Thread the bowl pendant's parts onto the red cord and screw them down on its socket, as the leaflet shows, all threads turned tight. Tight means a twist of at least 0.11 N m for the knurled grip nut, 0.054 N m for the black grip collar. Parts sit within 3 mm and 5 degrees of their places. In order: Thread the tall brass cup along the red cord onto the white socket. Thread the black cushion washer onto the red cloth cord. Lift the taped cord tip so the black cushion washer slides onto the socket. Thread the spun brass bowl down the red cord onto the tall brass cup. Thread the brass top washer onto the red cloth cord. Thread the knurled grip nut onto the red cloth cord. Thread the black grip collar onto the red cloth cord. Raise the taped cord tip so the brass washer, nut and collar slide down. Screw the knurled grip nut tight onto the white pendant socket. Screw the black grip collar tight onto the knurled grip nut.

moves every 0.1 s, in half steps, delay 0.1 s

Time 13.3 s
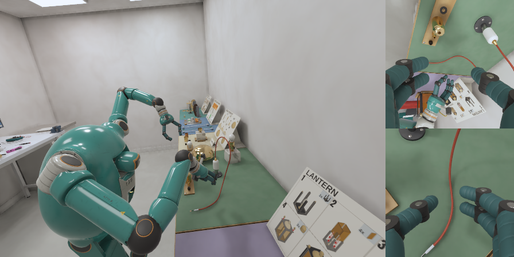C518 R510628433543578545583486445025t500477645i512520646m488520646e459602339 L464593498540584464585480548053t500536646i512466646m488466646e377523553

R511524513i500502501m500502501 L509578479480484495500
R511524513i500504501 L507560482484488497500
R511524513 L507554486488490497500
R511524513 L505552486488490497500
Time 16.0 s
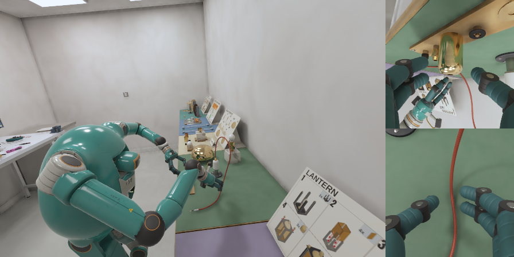C518 R518645442543578545582486445026t500478645i512521647m488521647e459609349 L470642485557564449566501575053t500536646i512465646m488465646e382592565

R523550519
R521540519
R512524509
R504508502
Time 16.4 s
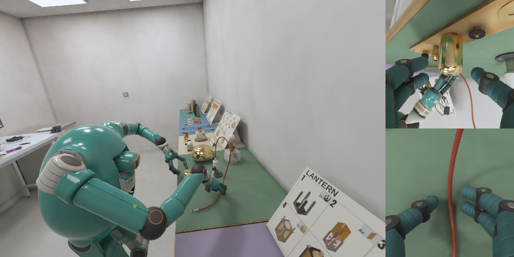C518 R523655445542580544583486446026t500478645i512521647m488521647e459611356 L470642485557564449566501575053t500536646i512465646m488465646e382592565

hold
hold
R502504504492502506500
R504508506483504511500
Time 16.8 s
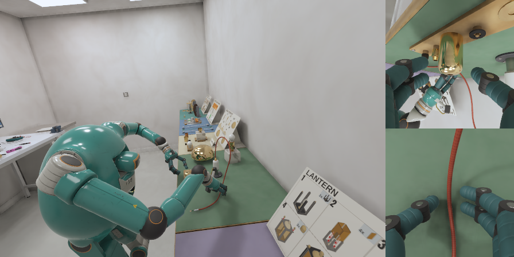C518 R523655445542580543583486445026t500478645i512521647m488521647e459611356 L470642485557564449566501575053t500536646i512465646m488465646e382592565

R506508508481506513500
R506508506481506513500
R504504504488502507500
hold
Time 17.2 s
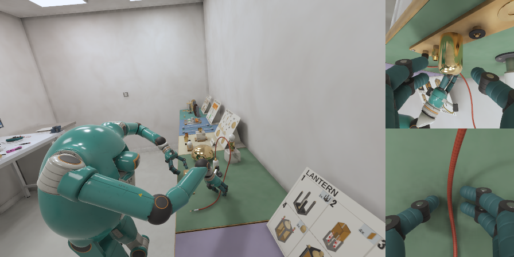C518 R524657447536588530582486444025t500478645i512521647m488521647e463606365 L469642485557564449566501575053t500536646i512465646m488465646e382592565

L502500500
Rt500503501i500496500m500496500
Ri500495500m500495500
Rt500504501m500495500
Rt500505500i500495500m500495500
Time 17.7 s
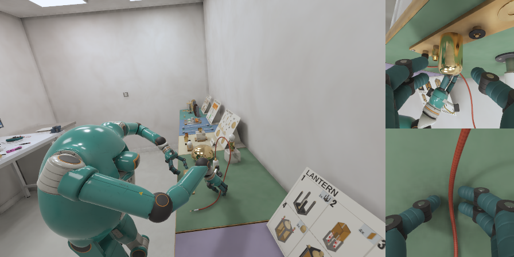C518 R523657447535589530582486445020t500480646i512517647m488518647e463605366 L470642485557564449566501575053t500536646i512465646m488465646e382592565

Rt500505500i500495500m500495500
Rt500506500i500495500m500495500
Rt500505500i500495500m500495500
Rt500505500i500495500m500495500
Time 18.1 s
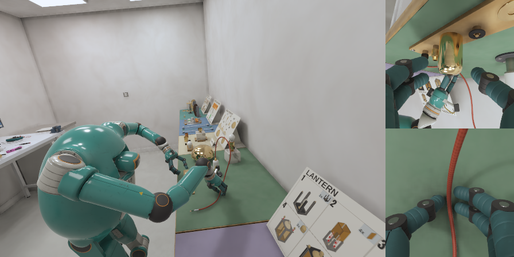C518 R524657447535589530582486445010t500486646i512512647m488513647e463605366 L470642485557564449566501575053t500536646i512465646m488465646e382592565

Rt500506500i500495500m500495500
Rt500506500i500495500m500494500
Rt500506500i500494500m500494500
Rt500507499i500493499m500493499
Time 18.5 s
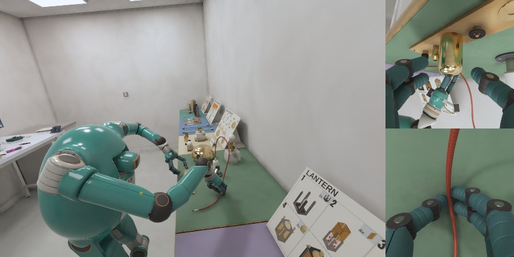C518 R524656447536589529582485445003t500490647i512509648m488512648e463605366 L470642485557564449566501575053t500536646i512465646m488465646e382592565

Rt500503499i500492499m500492499
Ri500496498m500491498
hold
Rm500490498
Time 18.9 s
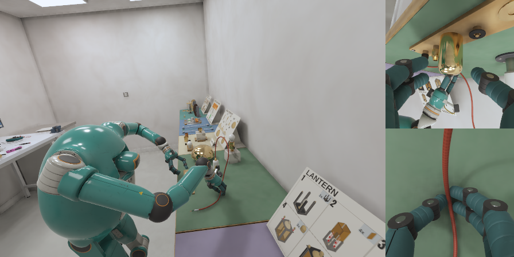C518 R524656446536589529582485445003t500489647i512507648m488511648e463605366 L470642485557564449566501575053t500536646i512465646m488465646e382592565

hold
hold
Rt500506497m500494497
Rt500509496i500493497m500492496
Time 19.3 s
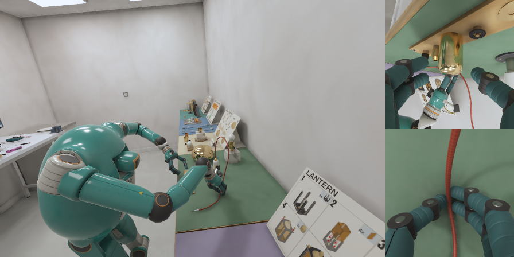C518 R524656446536589529582485445003t500489647i512508648m488510649e463605366 L470642485557564449566501575053t500536646i512465646m488465646e382592565

Rt500510496m500491496
hold
hold
L508514494
L517528487502498500500
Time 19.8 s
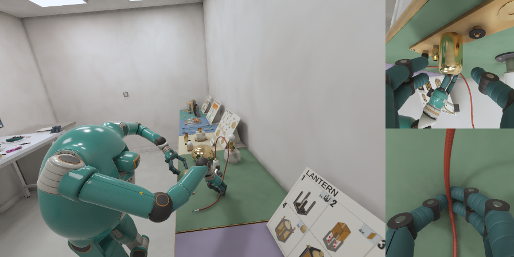C518 R524656447536589529582485445001t500490647i512508647m488510648e463605366 L470642485557564449566501575053t500536646i512465646m488465646e382592565

L521530483e519546483
L519528483
L517524487
L515520489
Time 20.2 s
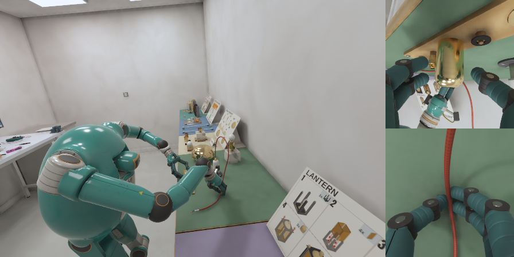C518 R524656447536589529582485445001t500490647i512508647m488510648e463605366 L474648482558564450566500575053t500536646i512465646m488465646e385601562

L513516489
L511512491
L506508494
hold
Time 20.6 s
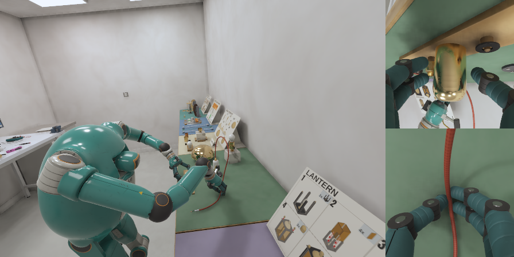C518 R524656447536589529582485445001t500490647i512508647m488510648e463605366 L476651479558564450566500575053t500536646i512465646m488465646e388606559

hold
Lt500496500i500504500m500504500
Lt500495500i500505500m500505500
Lt500495500
Lt500495500i500505500m500505500
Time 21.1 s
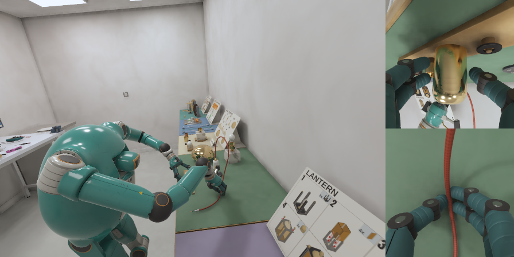C518 R524656447536589529582485445001t500490647i512508647m488510648e463605366 L477652479558564450566500575047t500533646i512469647m488469647e388607559

Lt500495500i500505500m500505500
Lt500499500i500501500m500501500
Lt500495499i500503499m500503499
Lt500491498i500506499m500506499
Lt500487496i500509498m500509498
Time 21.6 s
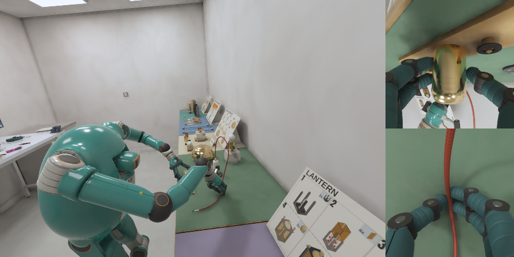C518 R524656447536589529582485445001t500490647i512508647m488510648e463605366 L477652479558564450566500575040t500529646i512472647m488472647e388607559

Lt500489497
Lt500489497i500509498m500509498
hold
Lt500490497
R498506502 L500496500t500491498i500508499m500508499
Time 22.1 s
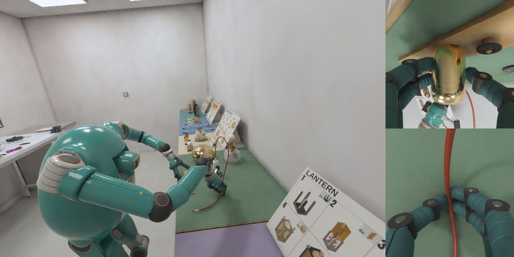C518 R524656447536589529582485445001t500490647i512508647m488510648e463605366 L477652479558564450566500575037t500527645i512473646m488473646e388607559

R498494498 L500480500
R498478492 L502460500
R501466488 L502450500t500492498i500507498m500507498e511470515
R501464486502502502500t500507497i500495498m500493497 L500452500500502500500i500506498m500506498e513464515
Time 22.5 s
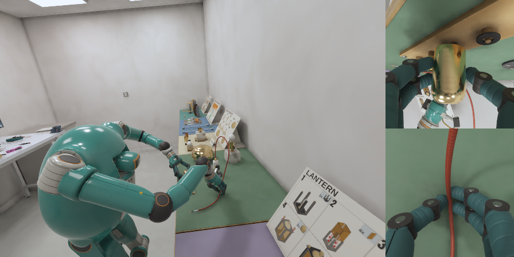C518 R524654446535589529582486445001t500490647i512508647m488509648e464604365 L477647479558564450566500576037t500527645i512473647m488473647e389605560

R501458478509508513500 L498466498494512506500t500493498
R506446468517516521500 L500478498487522511500i500505499m500505499
R504448462521518525500m500493498 L502488502485524513500
R504450462521518525500e498496470 L502488502485522513500t500492498i500506499m500506499
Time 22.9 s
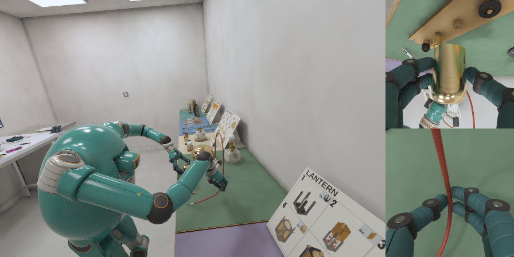C518 R524644441530589533579496439001t500490647i512508647m488509648e465601360 L476639479550564442572506569037t500528645i512473646m488473646e393594564

R504448462521518525500 L502486500485524513500
R504448462521518525500 L500482498483522513500
R504448462521518525500 L491472487490514507500
R504448462523518525500 L483464477
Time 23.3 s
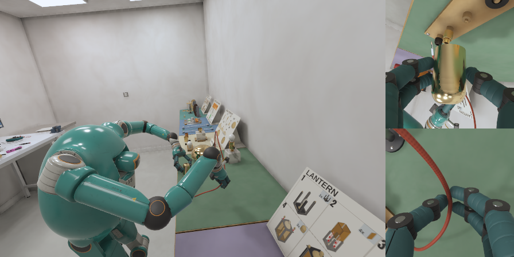C518 R525632433519588544568521430001t500490647i512508647m488509648e465599353 L476636479533561428581521555037t500528645i512473647m488473647e397590564

R504448460521520525500 L483472477506490496500
R502452464519518525500 L487482481513480491500
R501470480513510515500 L485486483515478487500
R502490494 L485486483515478487500
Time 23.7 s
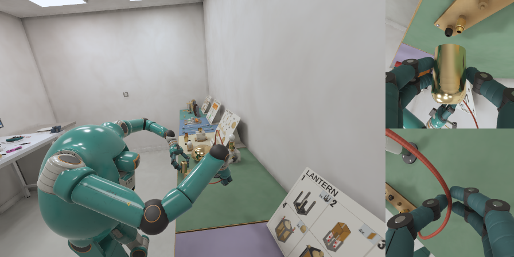C518 R525621425510582556552544427001t500490647i512508648m488509648e464597347 L473630474538562432579517560037t500528645i512473647m488473647e397583566

L489486483513478487500
L495488488511480489500e485596479
L498494498506488494500e481594477
hold
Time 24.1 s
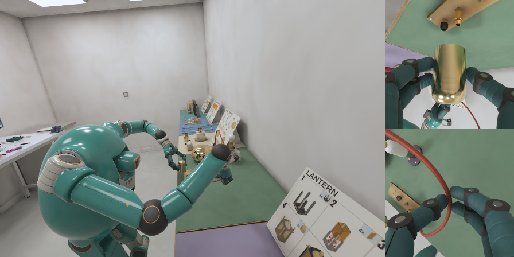C518 R525619424509581558550546427001t500490647i512508648m488509648e464596347 L471627471554564446569503572037t500528645i512473647m488473647e396592564

hold
hold
hold
hold
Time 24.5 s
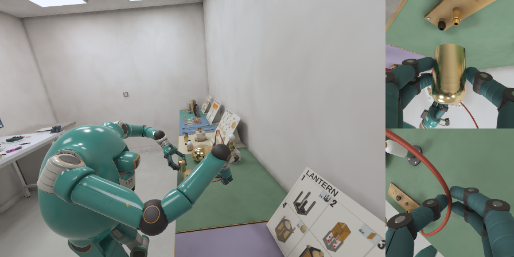C518 R525620424509581558550546427001t500490647i512508648m488509648e464596347 L471627472556564447568502573037t500528645i512473647m488473647e394597562

L500502500
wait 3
R500500494504504506500 L502500496504504494500e489556479
R503498488509508513500 L504500494507508488500e477612451
R503498484511510513500 L504498494509508485500e471642420
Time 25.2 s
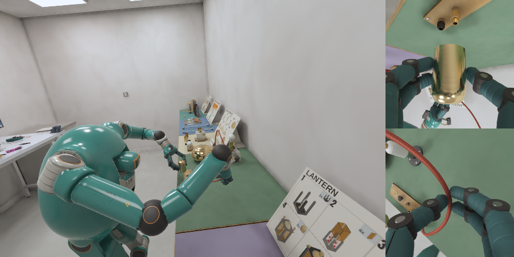C518 R525619424508580559547549427001t500490647i512508648m488509648e464596347 L472627471556564447570498572037t500528645i512473647m488473647e394602561

R503496486509510513500 L506496494511508485500e477648388
R503496486509508511500 L506498494509508486500e484644359
R503498488509508511500 L504502496509506490500e491600381
R503500488509508511500 L504502494509506490500e498550432
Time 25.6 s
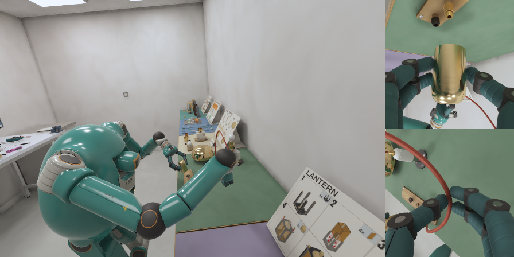C518 R526619421505576565538559428001t500490647i512508648m488509648e463598345 L473627470559561447573487567037t500528645i512473647m488473647e388633538

R505494490509508511500 L506496494509506488500e500518470
R503502486511510515500 L506500494511510485500e495514478
R505496480515514519500 L508498492515514479500e494518472
R506498474519518523500 L509496488518516475500e492520465
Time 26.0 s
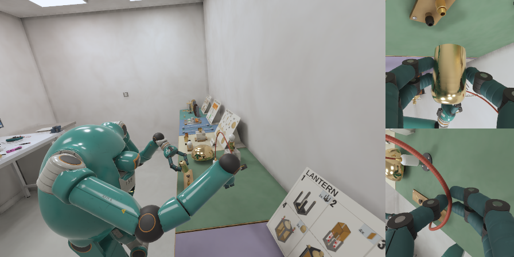C518 R527618418502571571526568431001t500490647i512508648m488509648e462599344 L474627469562558448575473560037t500528645i512473647m488473647e387640527

R506492474521518523500 L509494486518516473500e490516469
R506494474521518523500 L509496488518516473500e489508487
R506496474521518525500 L509496490518516473500
R506496474521518525500 L511496491518518473500
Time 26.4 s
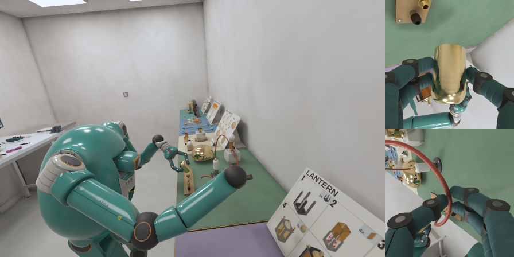C518 R528616412501559580504580441001t500490647i512508648m488509648e460602341 L476625466567552447574451546037t500528645i512473647m488473647e386643522

R506494474521518523500 L511496489518518473500
R506494474521518523500 L509496488518516473500
R506496474521518525500 L509496490518516473500
R506496474521518525500 L511496491518518473500
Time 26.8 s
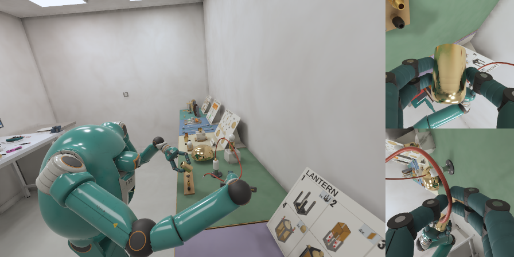C518 R529615407503546589481587455001t500490646i512508648m488509648e457605339 L478624464570545445567431528037t500528645i512473647m488473647e384642525

R506496474521518523500 L511496491518518473500
R506494474521518523500 L511496489518518473500
R504496474521518525500 L511496489518518473500
R503496476519518525500 L511496491518516473500
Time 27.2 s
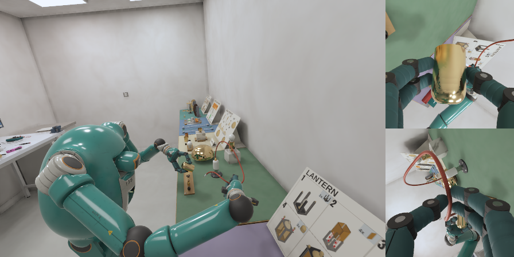C518 R530613401508533594460588473001t500490646i512508648m488509648e454609336 L481623462571538441553416510037t500528645i512473647m488473647e384639529

R505494476521518523500e480524495 L511496491518516473500
R503494476521518523500e478526497 L511496491518518473500
R503496476521518523500 L513498491518518473500
R506494474521518523500 L513496489518518473500
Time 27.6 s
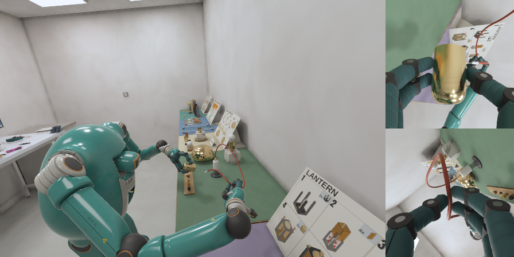C518 R531612396516520597442581493002t500490647i512509648m488509648e449614334 L483622459570532436535407492037t500528645i512473647m488473647e386636534

R504496474521518525500 L511496489518516473500
R503496480515514519500 L511496491518516473500
R501498490508506508500 L511496491518518473500
L511494491518518473500
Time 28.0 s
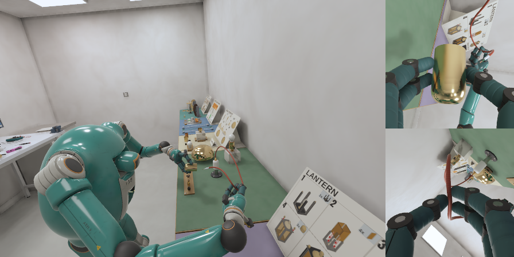C518 R532611391524511596430571510002t500490647i512509648m488509648e444618332 L486621457568526431513404476037t500528645i512473647m488473647e390631540

L513496491518518473500
L513496491518518473500
L511496491518516473500
L511494491518516473500
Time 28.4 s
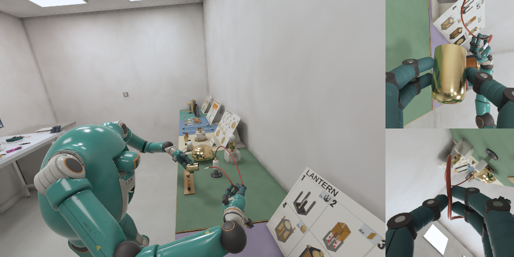C518 R532611391524510596430571510002t500490647i512509648m488509648e444618332 L488620455563522426489408463037t500528645i512473647m488473647e396624546

L513494491520518473500
L513496491520518475500
L511496489518518475500e545440525
L511494489518518473500e547434523
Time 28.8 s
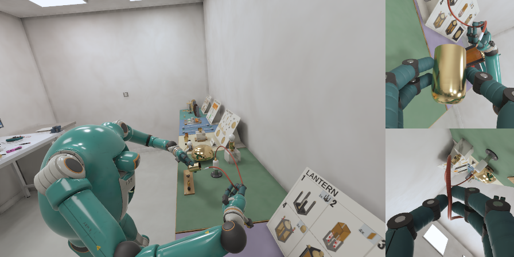C518 R532611391524510596430571510002t500490647i512509648m488509648e444618332 L491619452558521421465419454037t500528645i512473647m488473647e404614552

L511494491518518473500e549428521
L512496493518516473500
L514496493520516473500e532466502
L510496493515512479500e514498493
